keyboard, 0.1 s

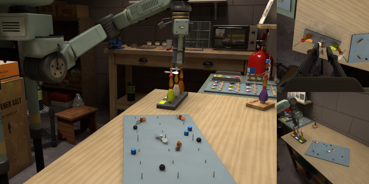R 158 138 1049, 0 100 -1, -4 -1 -100, 22. Base. Camera 310, 0 25 97, 100 0 0

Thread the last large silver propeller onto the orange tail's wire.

> r9
